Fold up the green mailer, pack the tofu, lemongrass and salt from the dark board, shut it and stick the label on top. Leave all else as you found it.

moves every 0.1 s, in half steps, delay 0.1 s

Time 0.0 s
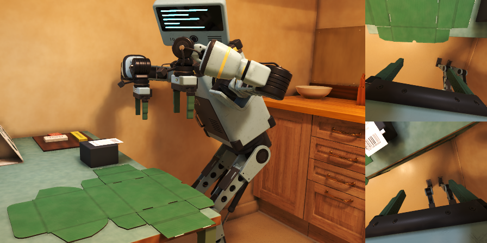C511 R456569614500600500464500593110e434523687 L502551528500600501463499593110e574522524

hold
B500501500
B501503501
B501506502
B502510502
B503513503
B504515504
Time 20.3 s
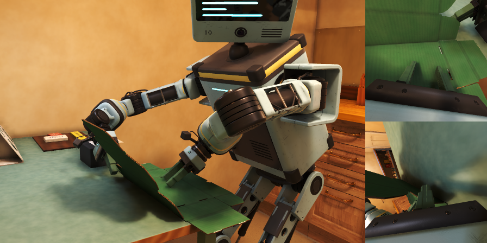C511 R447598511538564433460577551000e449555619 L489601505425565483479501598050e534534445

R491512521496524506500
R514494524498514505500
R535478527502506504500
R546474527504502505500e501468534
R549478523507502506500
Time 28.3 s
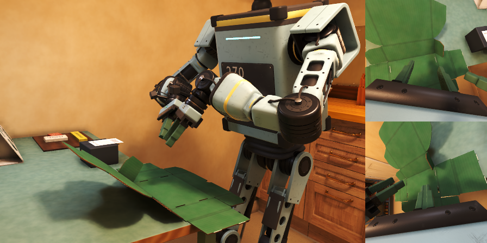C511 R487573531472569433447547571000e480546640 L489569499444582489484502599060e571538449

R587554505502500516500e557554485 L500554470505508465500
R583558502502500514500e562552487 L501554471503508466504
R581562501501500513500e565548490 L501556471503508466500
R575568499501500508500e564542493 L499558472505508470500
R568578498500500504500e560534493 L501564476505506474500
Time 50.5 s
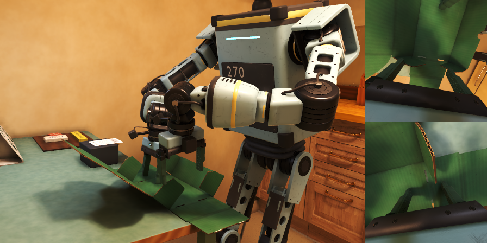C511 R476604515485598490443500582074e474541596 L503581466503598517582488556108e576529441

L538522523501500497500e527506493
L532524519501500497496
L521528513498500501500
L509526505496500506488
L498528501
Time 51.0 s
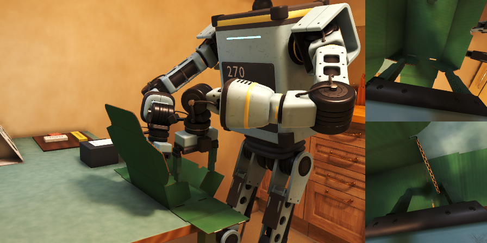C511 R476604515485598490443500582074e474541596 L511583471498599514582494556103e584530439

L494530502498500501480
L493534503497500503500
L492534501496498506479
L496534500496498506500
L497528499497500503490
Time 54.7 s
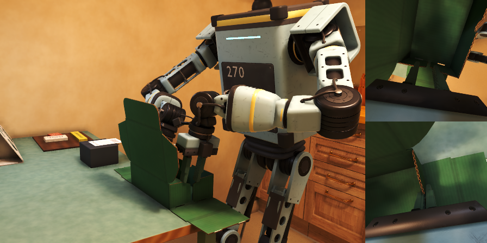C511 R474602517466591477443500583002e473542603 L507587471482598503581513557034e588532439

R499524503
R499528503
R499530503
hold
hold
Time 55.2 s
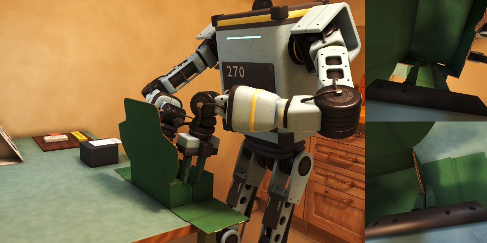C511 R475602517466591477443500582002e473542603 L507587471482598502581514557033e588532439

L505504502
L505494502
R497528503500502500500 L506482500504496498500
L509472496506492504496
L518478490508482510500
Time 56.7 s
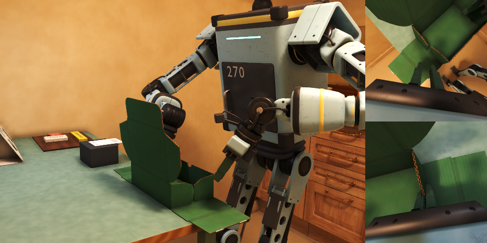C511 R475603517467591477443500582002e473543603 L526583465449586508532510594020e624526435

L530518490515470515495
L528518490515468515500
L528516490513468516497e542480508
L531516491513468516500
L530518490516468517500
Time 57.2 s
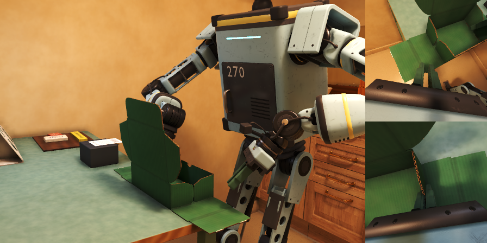C511 R475603517467591477443500582002e473542603 L535587463435576501502500600012e638521438

L530520488516468517500
L528520489515468515497
L526520489515470515500
L525522487513468516500
L523524488513468516500
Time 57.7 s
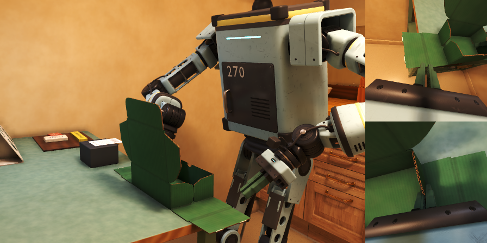C511 R475603517467591477443500582002e473542603 L543593460424565491474484595007e648520443

L523524488515468515493e541534546
L525522487515468515500e542536554
L524522490513470516500e543542567
L516528491510474513500e531546565
L504532494506480508500
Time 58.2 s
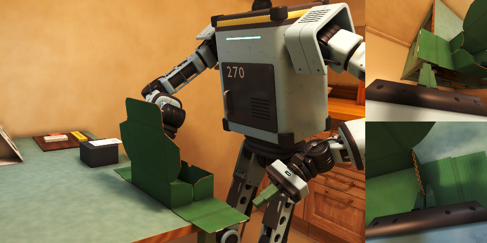C511 R475603517467591477443500582002e473543603 L550599458420555476452466581000e660530457

L487538499502488504500
L471542503
L466542506499500498500
L465540504
L463530494497500499500
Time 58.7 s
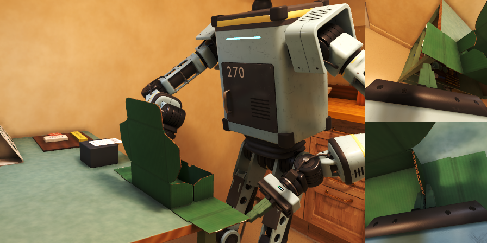C511 R475603517467591477443500582002e473543603 L545610458421553470447464577000e658544468

L461516484
L466506481
L474502485
L485502491
hold
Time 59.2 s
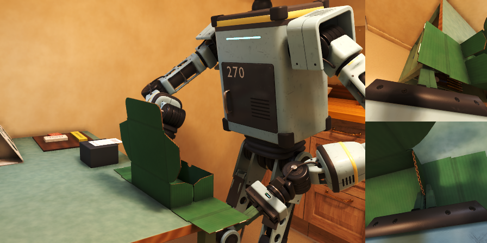C511 R475603517467591477443500582002e473543603 L537613454421553470447465577000e650550467

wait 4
L500500500
hold
hold
hold
L499486498504502498500
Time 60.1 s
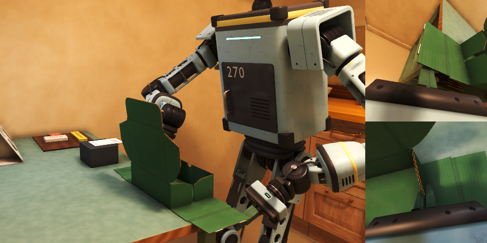C511 R475603517467591477443500582002e473543603 L537612455421553470447465578000e649550467

L501466497509502496500
L498448496517506495500e497436430
L497436497526510496500e491414415
L493432503533512497500e487410421
L488434512536512498500e483416433
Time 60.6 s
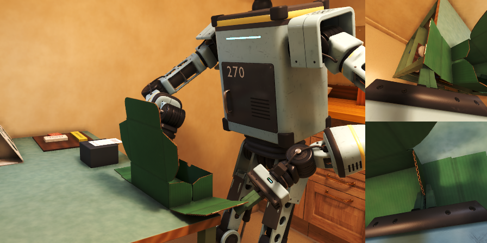C511 R474603517467591476444501583002e473543603 L537600454421559483450455574000e649537453

L479434522537512500500e477426445
L472436527536514503500
L465444530534514503500
L457450531532514504500
L446456531529512507500
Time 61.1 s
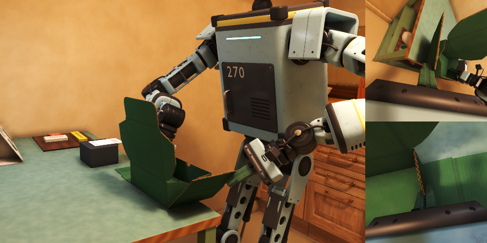C511 R474603517467591476444501583002e473543604 L531583461420559512458432561000e643519439

L436462529525510507510
L432474530519508505507
L432484530512504504521
R503526507 L445502523
L456516514500502500540
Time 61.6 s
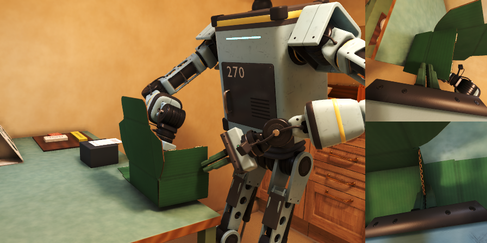C511 R474603517466591476445501584003e474543603 L515577469419553526465421551013e630521435

L463526511494502496500
L463532511487500490519
L467532509479498485500
L472530505471498482500
L477526503466498480500
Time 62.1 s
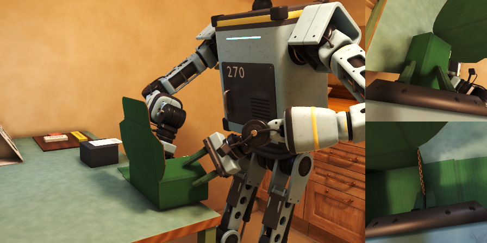C511 R474603517465591478446500584003e474543603 L506583471424562519459431560053e620531437

L481520501466498480500
L482520499466498480500e447520509
L484522498466498481497e444518510
L484524498466498481500
L488532496466498480488
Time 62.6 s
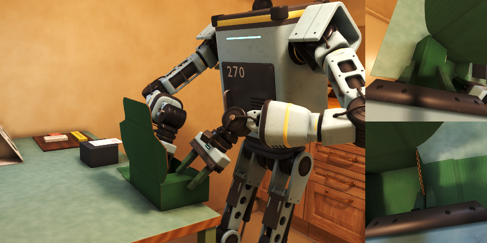C511 R474603517464591479446499584003e474543602 L503587471437577496448462577051e607537439

L486536493466498480500
L487538495468498481490
L490540491472500485500
L494538496478500490497
L497526497487500495500
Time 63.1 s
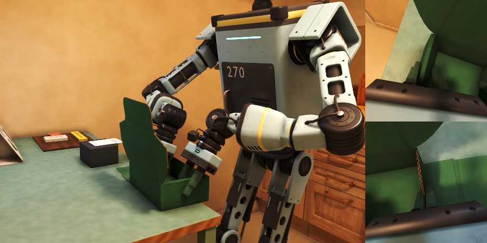C511 R474603517464591478446499584003e474543602 L501595468451582471444495582031e594543444

L497514499495500498486
L500506496
L499504498500500500491
L500502496500498500491
L500500496500498500494
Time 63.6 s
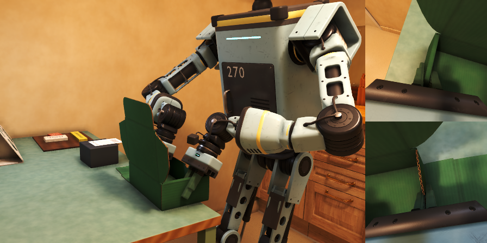C511 R474603517464591478446499584003e474543603 L502597467452582468444499583010e594544445

L500500494500498500495
L497500493500496500495
L497500493500496500495
hold
L497502493500494500500
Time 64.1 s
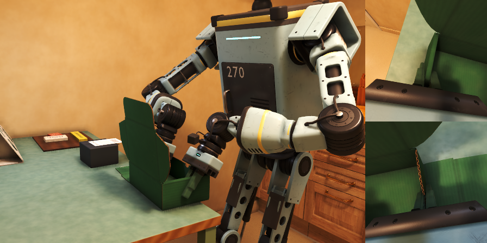C511 R474603517465591478446499584003e474543603 L503597467452582469446500584009e594543445

hold
L497502493500494500508
L497506493
L497510493
L497516493500496500508
L497524493e497504503
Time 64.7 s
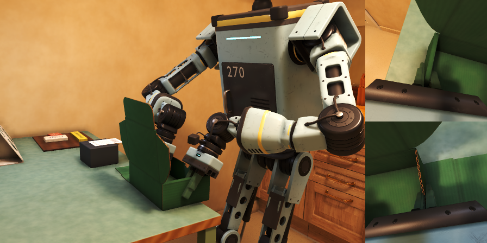C511 R474603517464591478446499584003e474543603 L503597467452582469445499583010e594544445

L497532493499496498508e496506506
L500538494e497510508
L500536496
L500538494
L500536494
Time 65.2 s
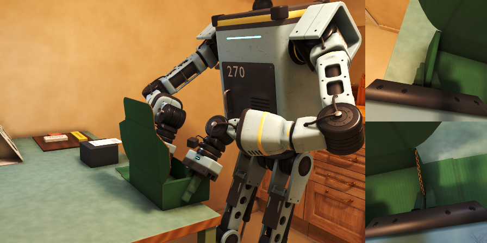C511 R474603517464591478446499584003e474543603 L502599467452582469445499583010e594543445

hold
hold
L495528493497498503490
L492522492497500503510
L486514493497502503500
L482504492497504503515
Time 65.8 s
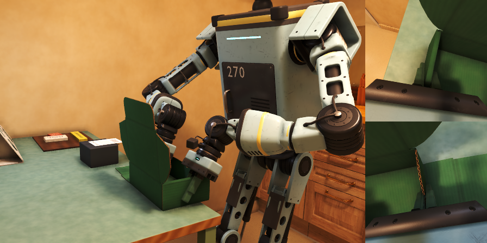C511 R474603517464591478446499584003e474543603 L503600467453583470445499584009e594543445

L477496492
L479494496495502504510
L485494500
L493494503499500503500
hold
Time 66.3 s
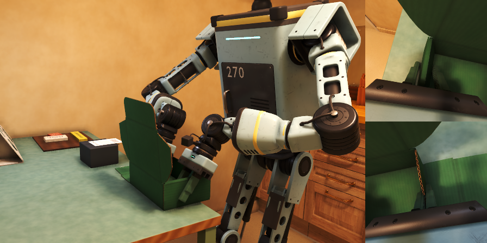C511 R474603517465591477445500584002e473543603 L499598467451582470448500586034e591543445

hold
L499502498
hold
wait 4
L501506497
hold
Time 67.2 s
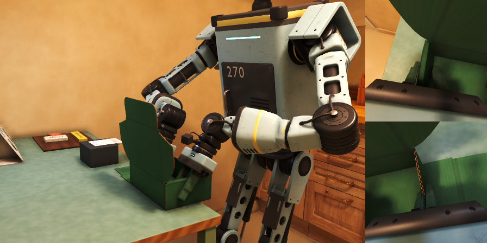C511 R474603517465591477445500583002e474543603 L498597467450582470448500585034e591543445

hold
hold
L497504499500498500492
R503524503499498498500 L496504495500498500475
R503522503500498500500 L496502495
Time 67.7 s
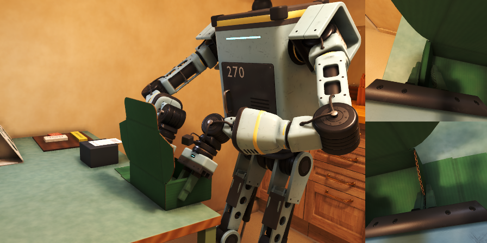C511 R474603517465591477445500583002e474543603 L499597466451581469447500585021e592543445

R505522502498496501500 L494500502502502499493
L494498502502502499495
R505522502497496503500 L496498502
hold
hold
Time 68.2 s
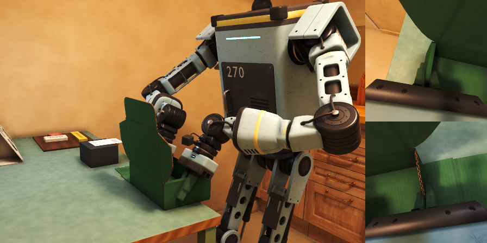C511 R474603517464590477445500584002e474543603 L499597465451581468447501585008e592543445

hold
L497504503504502500509
L499508503
L499514503503500501500
L499520503
L499528503
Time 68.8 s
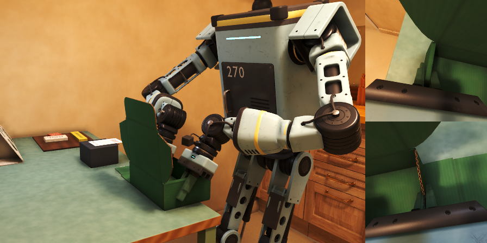C511 R474603517464590477445499584002e474543603 L499598465451581469447501585009e592543445

L500532504
L500536504
L500540504
L499542503
L499544503
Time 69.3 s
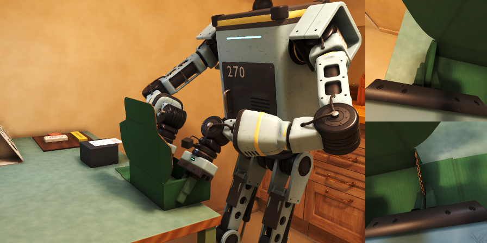C511 R474603517464590477445499584002e474543603 L499599465452582469446501584010e592543445

L499544503502502504509
L497542503500502504500
hold
hold
hold
hold
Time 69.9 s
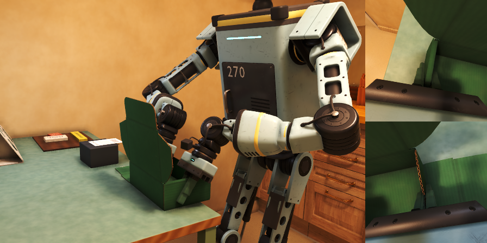C511 R474603517464590477445499584002e474543603 L499600465453583470447500585010e592544445

R503516503499498498500 L496536502498502505490
R502510504499500498500 L496530502498502505507e504508505
R500504506500502496500 L496522502e503504503
R498496505502504495515 L495512504498502505510
R498494505 L495502504498500505504
R498492501500500496517 L495496504496500506497
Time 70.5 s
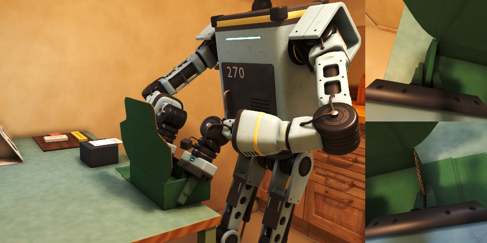C511 R474603518464591478448499585011e474544603 L499600465453583471448500585019e591543445

R500496500 L498494501
L502494499
R503502501
L502502499500500500492
hold
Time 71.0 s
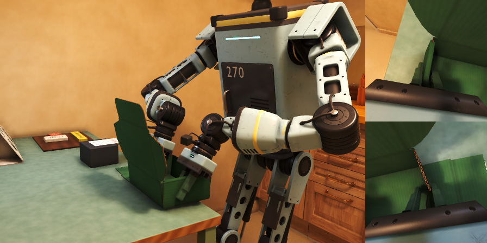C511 R473601518465591478448500585028e473543604 L498597465451582470448500585016e592543445

L502502499500500500495
L504502498500500500495
L504502498
hold
hold
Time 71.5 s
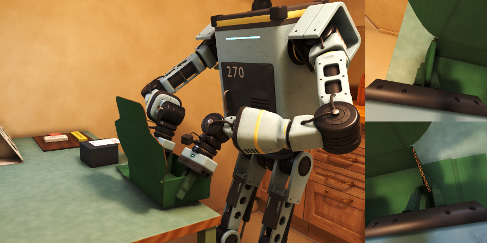C511 R473601518465591478448500585028e473542604 L499597465451581469448500585008e592542444

hold
hold
hold
R503506501
R505506502 L502502504
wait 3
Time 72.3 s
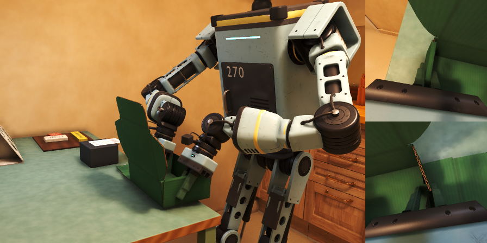C511 R474601518465591478448500585028e473543604 L499597465451582469448501585008e592542444

L502506499503500501508
L502510499
L500514500
L499516503500500500508
L501520502
R500504500 L501526502
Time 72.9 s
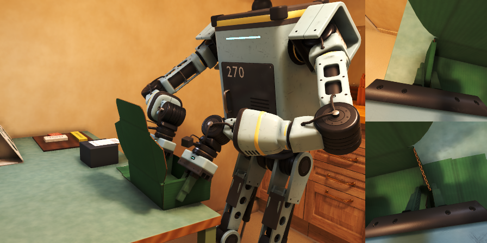C511 R474601518465591478448500585028e473543604 L499598465451582470448500585009e592543445

L503534501502500499508
L503538501
L501540502
L501540502
hold
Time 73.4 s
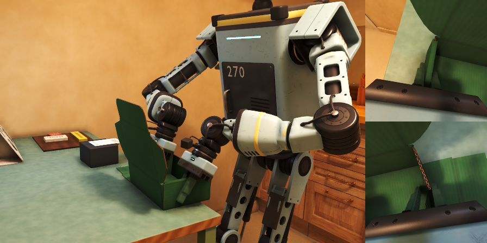C511 R475602519465591478448500585028e474543604 L499599465452583470448500585010e592543445

L500538500
hold
hold
hold
hold
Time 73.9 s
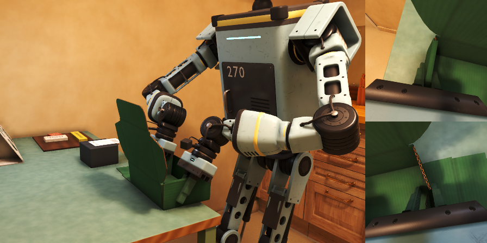C511 R475602519466591478448500585028e474543604 L499600465453583471448500585009e592543445

hold
hold
hold
hold
hold
